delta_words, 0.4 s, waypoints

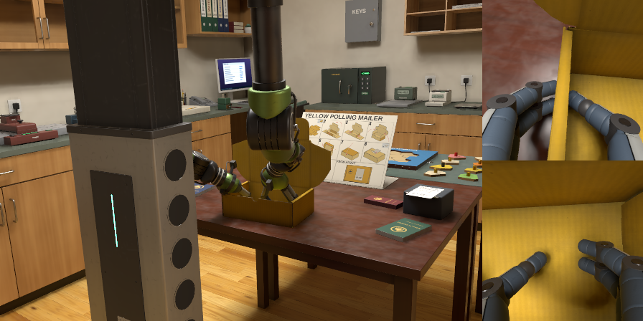R 112 478 1428, 19 94 29, 87 -3 -49, 36, tips 0 -27 145, 12 26 146, -12 25 146. L -20 468 1523, 35 66 67, 87 4 -49, 6, tips 0 12 144, 12 -11 145, -12 -11 145. Base. Camera 501, -1 21 98, 100 4 0

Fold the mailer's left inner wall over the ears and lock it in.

R down 6 near 3 tipaway 0 open 5t500499500i500500500m500511503 L left 1 down 6 near 5 tipaway 1 tipright 3 close 6t500495498i500504499m500504498 B500500500
